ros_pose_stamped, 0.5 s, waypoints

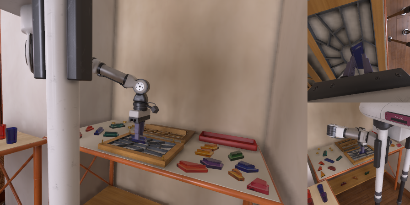R 598 -107 67, 0 0 -100, -99 17 0, 21. Base. Camera -113 -375 297, 96 28 -10, 29 -96 6
pose: {position: {x: 0.5983, y: -0.1068, z: 0.0672}, orientation: {x: -0.644, y: 0.765, z: 0.000, w: 0.000}}
gripper: {position: 0.0214}
base: {forward: 0.0000, left: 0.0000, turn_left: 0.000}

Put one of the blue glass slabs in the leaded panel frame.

pose: {position: {x: 0.5979, y: -0.1067, z: 0.0505}, orientation: {x: -0.644, y: 0.765, z: 0.000, w: 0.000}}
gripper: {position: 0.0000}
base: {forward: -0.0002, left: 0.0001, turn_left: 0.000}
